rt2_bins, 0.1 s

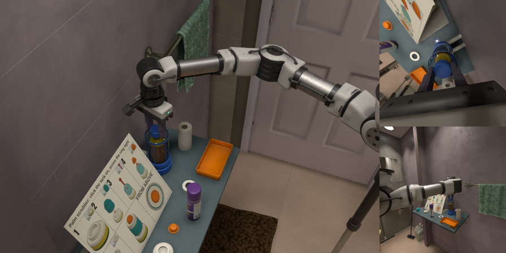R 868 49 182, -1 0 -100, 93 -36 -1, 39. Camera 514 788 1037, 22 -66 -72, -95 -31 0

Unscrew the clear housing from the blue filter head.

0 128 128 129 128 128 170 188
